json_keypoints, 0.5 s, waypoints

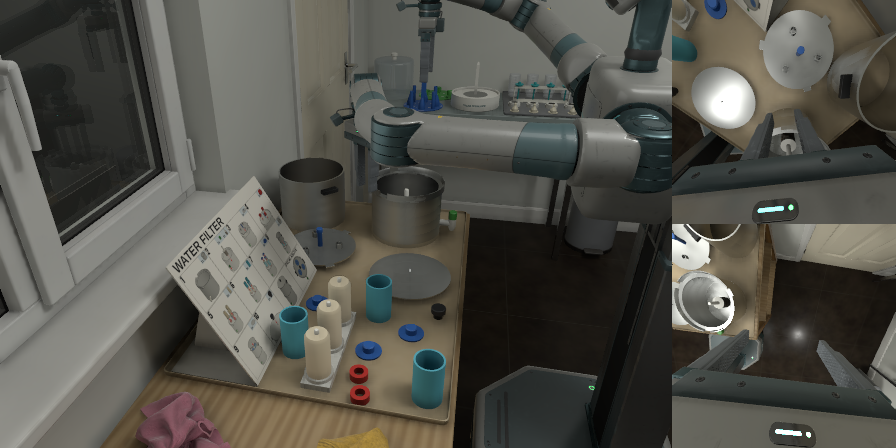R 525 -471 404, 0 0 -100, 0 -100 0, 128. L 631 -76 196, -1 0 -100, 77 -63 0, 39. Base. Camera 362 1202 790, 24 -84 -48, -97 -25 -3
{"right": {"points": [525.6, -471.0, 524.4, 525.4, -396.8, 404.5, 525.4, -544.8, 404.3]}, "left": {"points": [631.8, -75.1, 316.1, 653.6, -94.3, 196.0, 608.1, -56.9, 196.2]}, "base": [0.0, 0.0, 0.000]}

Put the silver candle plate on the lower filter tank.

{"right": {"points": [525.8, -470.9, 524.2, 525.5, -396.8, 404.3, 525.5, -544.8, 404.2]}, "left": {"points": [740.6, -26.3, 261.2, 769.3, -34.1, 141.3, 712.4, -19.0, 141.2]}}
